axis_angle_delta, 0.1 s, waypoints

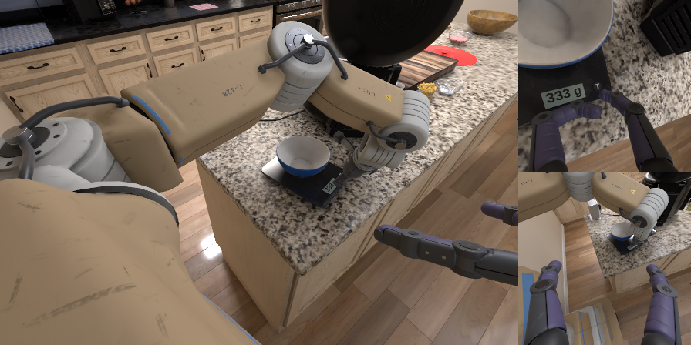R 294 60 332, 18 82 -54, 93 -32 -18, 126, tips 0 -74 146, 0 74 147. L 562 306 52, 41 41 -81, 90 -2 44, 0, tips 0 0 146, 0 -11 108. Camera 68 65 532, 43 56 -70, 79 -61 0

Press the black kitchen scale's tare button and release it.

right position: 0.0 0.0 0.0; rotation: -0.03 -0.99 -0.16 0.1
left position: 0.0 0.5 -0.2; thumb: 0.0 0.2 -0.1; index: 0.0 -0.1 0.1
